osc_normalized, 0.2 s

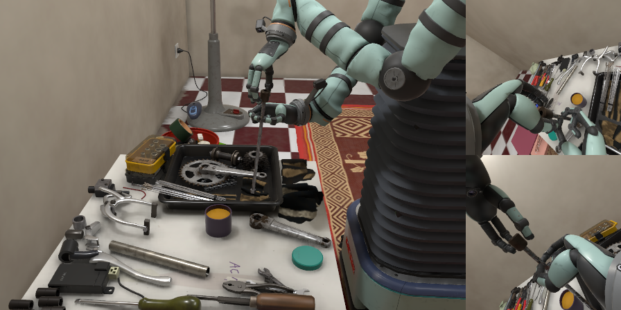R 492 80 604, 37 93 0, 93 -37 0, 0, tips 14 29 90, 16 44 91, 5 38 53. L 489 72 663, -1 0 -100, -50 -87 1, 38, tips 13 -14 105, 17 -65 106, 4 -65 105. Camera 483 937 969, 7 -88 -46, -100 -8 0

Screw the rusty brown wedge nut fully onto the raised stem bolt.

[0.000, 0.000, 0.000, 0.000, 0.000, 0.000, 0.99, 0.000, 0.000, 0.000, 0.000, 0.000, 0.000, 0.000, 0.000, 0.000, 0.000, 0.000, 0.000, 0.000, 0.000, 0.000, 0.05, 0.000, 0.000, 0.000, 0.000, 0.000, 0.000, 0.000, 0.000, 0.000]
